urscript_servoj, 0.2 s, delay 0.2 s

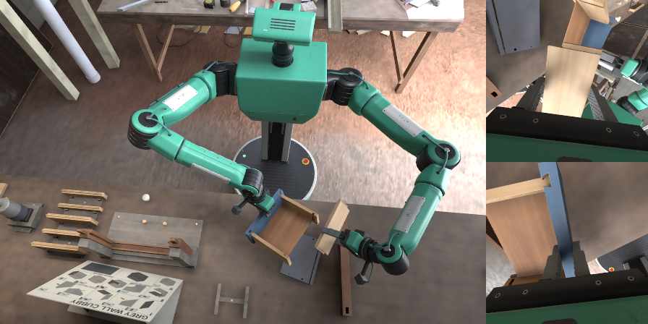R joints 113 24 -117 112 -83 52 -66, 534 -13 174, 14 24 -96, -49 -83 -28, 18. L joints 92 46 -93 76 -38 89 9, 616 220 252, -39 -67 -64, -18 -62 76, 69. Torso joints 622. Base. Camera 899 13 1269, -46 -11 -88, -13 99 -5
servoj([1.9664, 0.4206, -2.0457, 1.9463, -1.4559, 0.9038, -1.1538]) # right
rq_move(214) # right
servoj([1.6131, 0.8077, -1.6219, 1.3330, -0.6608, 1.5604, 0.1484]) # left
rq_move(94) # left
set_torso([0.622])
set_base([0.000, 0.000, 0.0000])

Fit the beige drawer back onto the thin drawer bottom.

servoj([1.9649, 0.4232, -2.0475, 1.9514, -1.4656, 0.8960, -1.1478]) # right
rq_move(255) # right
servoj([1.4654, 0.6305, -1.4813, 1.1839, -0.3911, 1.5399, 0.0166]) # left
rq_move(117) # left
set_torso([0.624])
